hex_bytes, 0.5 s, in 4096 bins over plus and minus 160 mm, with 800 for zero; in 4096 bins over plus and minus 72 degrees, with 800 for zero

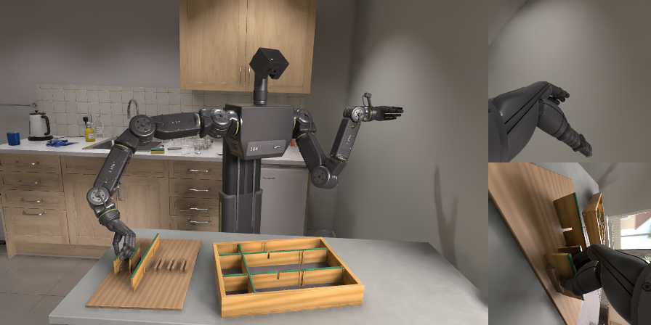R -366 540 896, -2 85 -53, 100 6 5, 4, tips 13 31 104, 18 50 105, 3 46 105, -11 44 103, -24 45 91. L 657 95 1351, 92 -3 -40, -40 0 -92, 81, tips 13 10 103, 18 -89 104, 3 -90 105, -11 -90 102, -24 -88 86. Base. Camera 578, 1 24 97, 100 -3 0

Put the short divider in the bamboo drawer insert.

6EF7E264C800800800FFF7F97E980D8008008007FF7F48048097FD7FE800800800800800800800800800000800800800800800800800800800800800800800800800800800800
